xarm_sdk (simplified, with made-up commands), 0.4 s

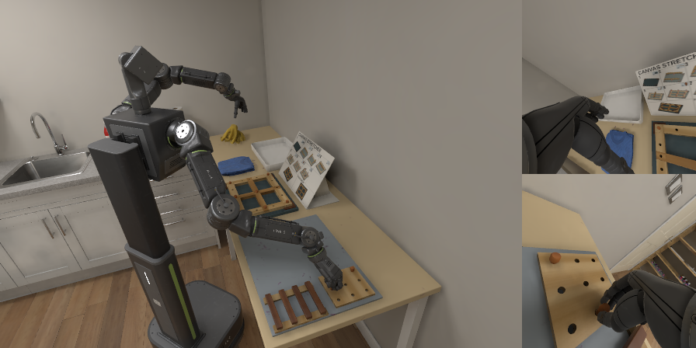R 63 -749 864, 0 0 -100, -20 -98 0, 10, tips 13 28 104, 20 50 105, 5 50 105, -8 33 51, -18 33 46. L 550 -92 1277, 0 0 -100, -100 0 0, 81, tips 13 10 103, 18 -89 104, 3 -90 105, -11 -90 102, -24 -88 86. Base. Camera -592 -925 1682, 73 48 -48, 50 -86 -8
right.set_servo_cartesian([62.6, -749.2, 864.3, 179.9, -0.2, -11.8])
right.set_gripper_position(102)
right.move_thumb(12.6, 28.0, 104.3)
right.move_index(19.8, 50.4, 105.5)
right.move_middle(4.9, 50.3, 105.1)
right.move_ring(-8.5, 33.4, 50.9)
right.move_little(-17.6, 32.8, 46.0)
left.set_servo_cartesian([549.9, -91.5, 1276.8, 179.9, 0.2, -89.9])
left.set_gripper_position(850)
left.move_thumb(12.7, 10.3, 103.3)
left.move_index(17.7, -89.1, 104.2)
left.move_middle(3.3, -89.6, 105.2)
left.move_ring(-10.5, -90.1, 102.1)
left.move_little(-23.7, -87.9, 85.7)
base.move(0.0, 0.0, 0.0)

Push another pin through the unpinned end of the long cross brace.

right.set_servo_cartesian([96.5, -705.3, 907.9, 179.9, -0.1, -4.0])
right.set_gripper_position(76)
right.move_thumb(12.5, 29.6, 104.3)
right.move_index(19.8, 48.8, 104.9)
right.move_middle(4.9, 49.2, 105.0)
right.move_ring(-8.4, 34.6, 51.2)
right.move_little(-17.9, 34.1, 46.3)
left.set_servo_cartesian([549.7, -91.3, 1276.9, 179.8, 0.1, -89.9])
base.move(-0.1, -0.1, 0.0)
